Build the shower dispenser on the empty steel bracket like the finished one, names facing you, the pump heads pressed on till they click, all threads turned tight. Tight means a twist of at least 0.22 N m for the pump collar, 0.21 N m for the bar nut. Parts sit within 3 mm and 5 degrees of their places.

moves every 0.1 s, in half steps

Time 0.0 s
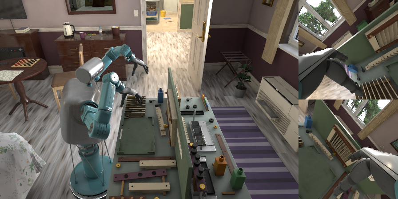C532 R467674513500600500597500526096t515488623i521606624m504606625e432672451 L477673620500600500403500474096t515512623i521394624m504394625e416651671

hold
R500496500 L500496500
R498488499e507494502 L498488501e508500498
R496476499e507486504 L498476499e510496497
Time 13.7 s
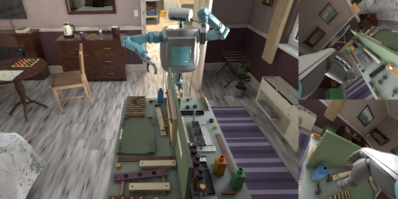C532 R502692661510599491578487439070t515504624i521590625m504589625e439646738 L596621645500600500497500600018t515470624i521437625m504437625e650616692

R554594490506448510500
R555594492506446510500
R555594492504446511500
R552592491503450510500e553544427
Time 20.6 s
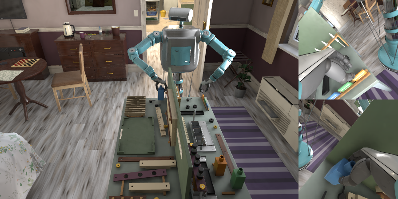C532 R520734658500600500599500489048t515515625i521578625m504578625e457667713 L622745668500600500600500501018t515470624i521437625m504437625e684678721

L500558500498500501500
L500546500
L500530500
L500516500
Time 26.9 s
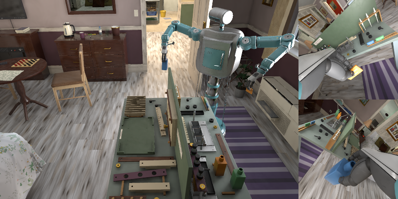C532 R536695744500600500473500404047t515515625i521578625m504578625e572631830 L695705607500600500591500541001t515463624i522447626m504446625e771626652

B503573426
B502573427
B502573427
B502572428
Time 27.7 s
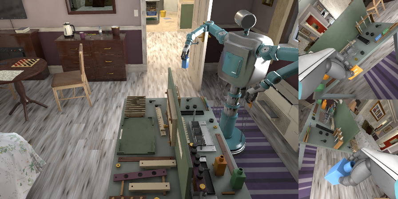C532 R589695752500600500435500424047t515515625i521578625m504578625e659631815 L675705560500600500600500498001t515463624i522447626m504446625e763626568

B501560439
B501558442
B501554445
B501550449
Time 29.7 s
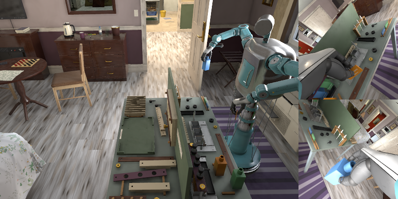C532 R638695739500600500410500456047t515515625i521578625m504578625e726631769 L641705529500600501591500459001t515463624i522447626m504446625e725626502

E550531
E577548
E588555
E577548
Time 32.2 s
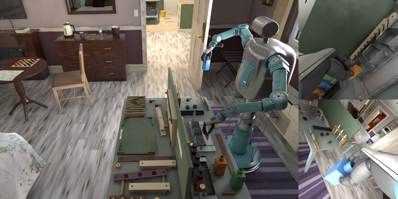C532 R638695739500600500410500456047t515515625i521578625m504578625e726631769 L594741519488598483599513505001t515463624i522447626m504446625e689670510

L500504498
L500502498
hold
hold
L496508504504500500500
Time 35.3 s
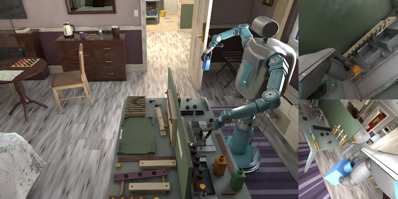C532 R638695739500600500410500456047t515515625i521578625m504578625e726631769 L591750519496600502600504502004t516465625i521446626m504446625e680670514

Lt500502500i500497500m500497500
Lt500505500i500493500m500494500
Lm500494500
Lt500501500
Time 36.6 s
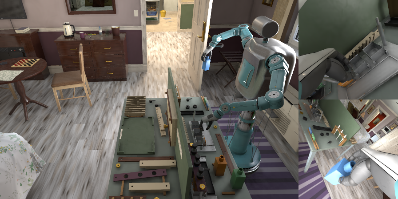C532 R638695739500600500410500456047t515515625i521578625m504578625e726631769 L595743537497600501600503502017t515469625i521437626m504437625e684669512

L530492624e489522515
L530492622
L528492622500500498500
L528492622
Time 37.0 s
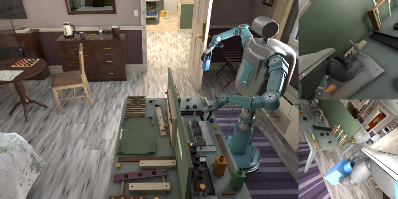C532 R638695739500600500410500456047t515515625i521578625m504578625e726631769 L601741563497600501600503502017t515469625i521437626m504437625e681675516

L530492622
L530494622e462536553
L530494622500502498500
L528492622
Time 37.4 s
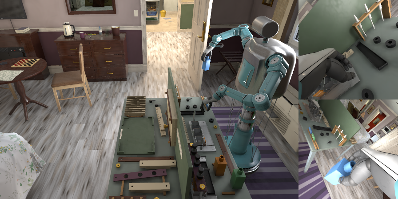C532 R638695739500600500410500456047t515515625i521578625m504578625e726631769 L608740590498600501600502502017t515469625i521437626m504437625e673683528

L530492624500500498500
L530492622500500498500e461534589
L530492622e464528595
L528492622e468524601
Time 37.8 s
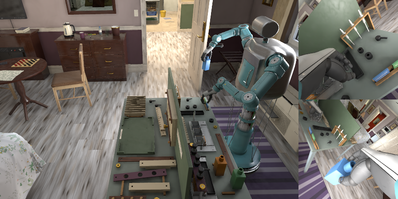C532 R638695739500600500410500456047t515515625i521578625m504578625e726631769 L614738616499600501600501501017t515469625i521437626m504437625e665691546

L528492622500500498500e474522606
L528492618e481516608
L526492604e488508597
L521496587500502500500
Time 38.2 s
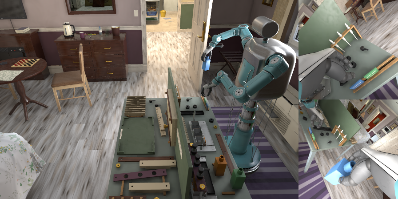C532 R637695739500600500410500456047t515515625i521578625m504578625e726631769 L620736641500600500600500502017t515469625i521437626m504437625e661694569

L512506555
L506514526
L503514508500500500500
L502510502
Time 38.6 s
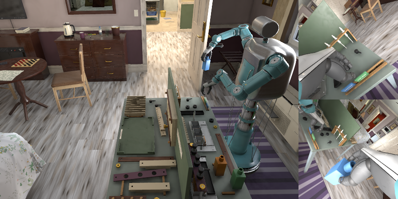C532 R638695739500600500410500456047t515515625i521578625m504578625e726631769 L622738648500600500600500501017t515469625i521437626m504437625e661695576

hold
L500502500
hold
hold
L498524498
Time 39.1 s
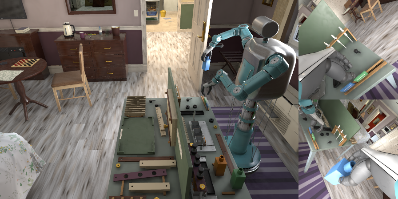C532 R638695739500600500410500456047t515515625i521578625m504578625e726631769 L622739648500600500600500501017t515469625i521437626m504437625e661695576

L498548498
L498562498
L500562500
L500548500e508506501
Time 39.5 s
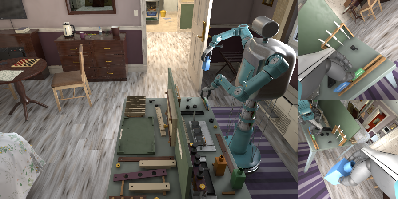C532 R638695739500600500410500456047t515515625i521578625m504578625e726631769 L621751648500600500600500501017t515469625i521437626m504437625e665698577

L500530500
L498516498
L500510500
hold
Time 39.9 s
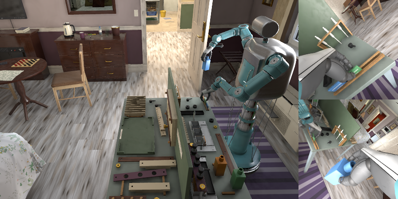C532 R637695739500600500410500456047t515515625i521578625m504578625e726631769 L621755648500600500600500501017t515469625i521437626m504437625e665699577

hold
hold
Lt500494500i500507500m500505500
hold
Lt500494500i500507500m500505500
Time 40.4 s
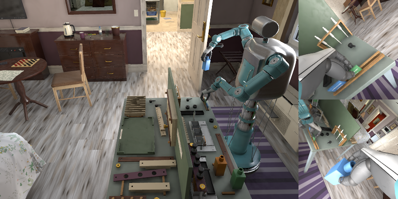C532 R638695739500600500410500456047t515515625i521578625m504578625e726631769 L621755648500600500600500501008t516464625i521443626m504441625e665699577

Lt500494500i500508499m500505500
Lt500495500m500505500
Lt500499499i500502499m500505500
Lm500505500
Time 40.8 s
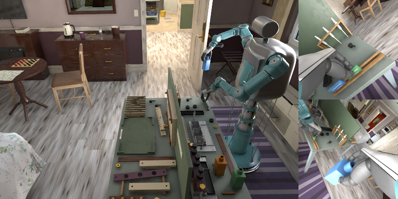C532 R638695739500600500410500456047t515515625i521578625m504578625e726631769 L621755648500600500600500501003t515463625i522446626m504446626e665699577

Lt500492497i499505498m500501499
Lt500488497i499507498
hold
L500486498t501490498m500502499
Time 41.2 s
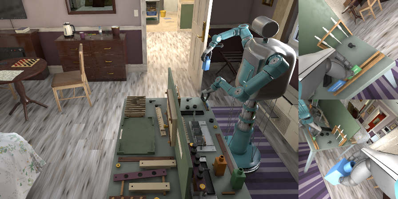C532 R638695739500600500410500456047t515515625i521578625m504578625e726631769 L621755648500600500600500501001t515461625i521446626m504445626e665699577

L500460496
L490450471498500500500
L476462428496500502500
L465476394494498504500e491482410
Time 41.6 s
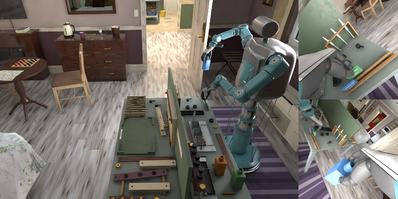C532 R638695739500600500410500456047t515515625i521578625m504578625e726631769 L619747641499600499600501501001t515461625i521446626m504445626e663697570

L463482385494498504500e494476404
L460484383492498505500e503474407
L461486383492498505500e509472409
L462486383494498504500e513468413
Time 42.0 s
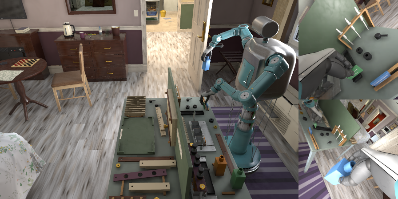C532 R638695739500600500410500456047t515515625i521578625m504578625e726631769 L610743613495600494600505502001t515461625i521446626m504445626e664691550

L462486383494498504500e518466418
L460486383492498505500e520464424
L460488383492498505500e522464430
L460488383492498505500e525462434
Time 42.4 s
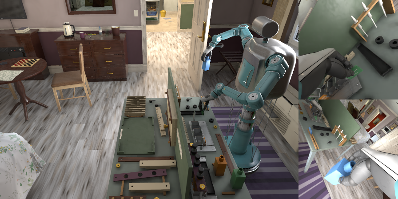C532 R638695739500600500410500456047t515515625i521578625m504578625e726631769 L601740587492599489600509503001t515461625i521446626m504445626e668684533

L462486383492498505500e525462440
L465488390494498504500e524464450
L468490406496498504500
L477498434496498502500
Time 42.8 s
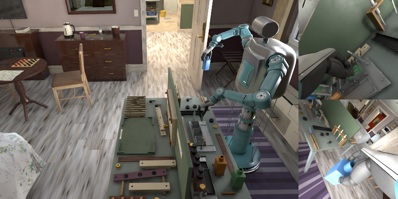C532 R638695739500600500410500456047t515515625i521578625m504578625e726631769 L594738565489598485599512504001t515461625i521446626m504445626e673676522

L489510465
L497516486
L500514494
L500508500
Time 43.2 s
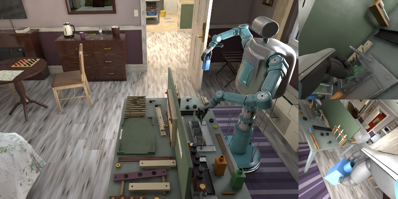C532 R638695739500600500410500456047t515515625i521578625m504578625e726631769 L593741562489598484599512504001t515461625i521446626m504445626e674676522

hold
hold
hold
L502512500503500508500
L502522502505500514500
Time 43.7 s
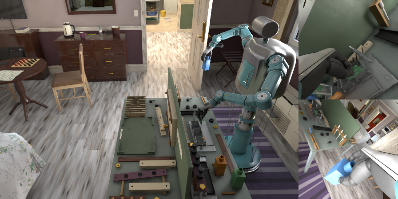C532 R638695739500600500410500456047t515515625i521578625m504578625e726631769 L593741562488598484599513505001t515461625i521446626m504445626e675677522

L498522500
L492516501
L492516501
L496518502
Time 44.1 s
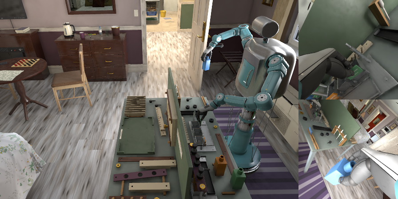C532 R637695739500600500410500456047t515515625i521578625m504578625e726631769 L592746563483598486598518505001t515461625i521446626m504444626e676680523

L500512500m501504498
L500506500500504502500
L500504504500508502500
L498502506500510500500
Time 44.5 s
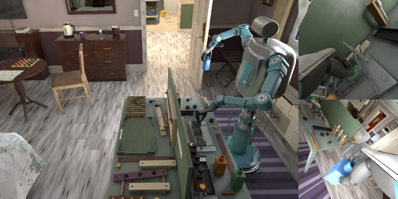C532 R638695739500600500410500456047t515515625i521578625m504578625e726631769 L592748563482597487598518502001t515461625i521446626m504445626e676681523

L498500504502510500500
L498500500504510500500
L500504496508506499500
L497506492514502497500
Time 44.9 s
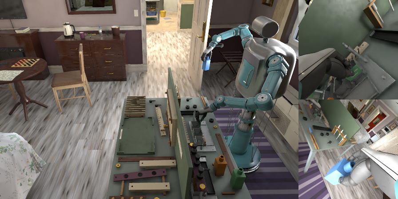C532 R638695739500600500410500456047t515515625i521578625m504578625e726631769 L591748563482598491598518496001t515461625i521446626m504445625e677679522

L497508492516500495500
L495508492513500493500
L495508492511496489500
L497506492507494487500
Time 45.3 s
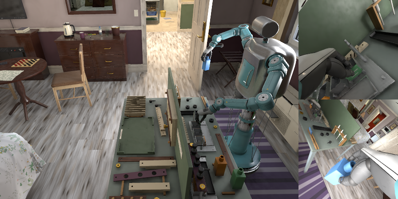C532 R638695739500600500410500456047t515515625i521578625m504578625e726631769 L591750562488599500599512499001t515461625i521446626m504445625e676678521

L498504496503496492500
L500500498502498498500
L500500500
hold
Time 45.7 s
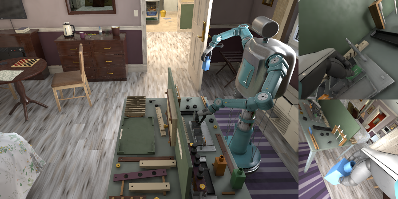C532 R638695739500600500410500456047t515515625i521578625m504578625e726631769 L591750561491600502600509501001t515461625i521446626m504445625e675678521

Lt501493498i499505498m500502499
Lt500498500i500502500m500501500
Lt500501500i500499500m500499500
Lt500501500i500499500m500499500
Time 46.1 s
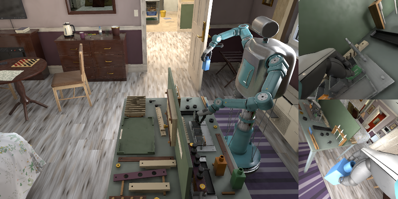C532 R638695739500600500410500456047t515515625i521578625m504578625e726631769 L591750562491600502600509501003t515463626i521445627m504445626e675678521

Lt500502499i500498499m500498499
Lt500502500i500497500m500497500
Lt500506500i500494500m500494500
Lt500505500i500494500
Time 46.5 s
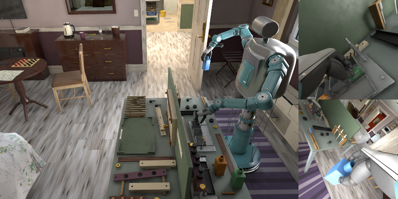C532 R638695739500600500410500456047t515515625i521578625m504578625e726631769 L591750562491600502600509501009t515465625i521442626m504441625e675678521

Lt500503499m500497500
Li500498499
hold
hold
hold
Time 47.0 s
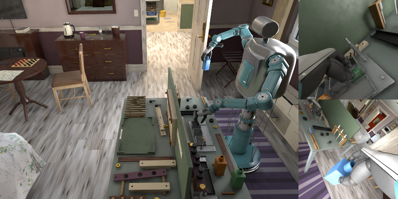C532 R638695739500600500410500456047t515515625i521578625m504578625e726631769 L591750562491600502600509501015t515468624i521438625m504438625e675678521

Li500501500
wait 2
L502474504
L505448510e499474484
L515428531500500498500e495470484
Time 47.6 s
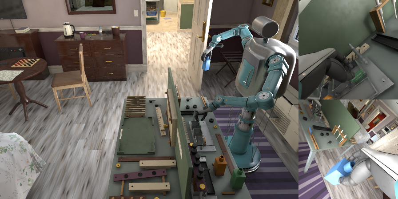C532 R637695739500600500410500456047t515515625i521578625m504578625e726631769 L591745563491600502600509501014t515468624i521439625m504438625e675675520

L527420556e491476493
L534418574500500496500e484482501
L537424581498500496500
L542446593498500496500
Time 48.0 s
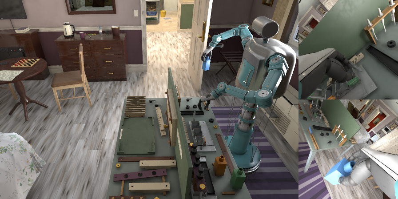C532 R638695739500600500410500456047t515515625i521578625m504578625e726631769 L598728577493600501600507501014t515468624i521439625m504438625e672671520

L546468601500502496500
L549488606500502494500
L551500608500500494500e457528566
L549508608500500496500
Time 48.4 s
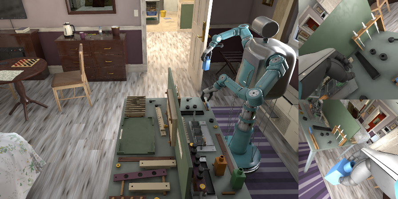C532 R637695739500600500410500456047t515515625i521578625m504578625e726631769 L610724602496600501600504501014t515468624i521439625m504438625e664677531

L549516606498502496500
L546534603498502494500
L542548593500500496500e484542582
L534552576500500498500e493534567
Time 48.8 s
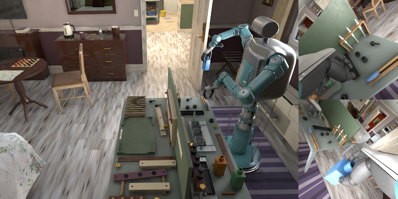C532 R637695739500600500410500456047t515515625i521578625m504578625e726631769 L619732623499600500600501500014t515468624i521439625m504438625e659685548

L527546556500500498500
L517534533
L507524513
L500514504
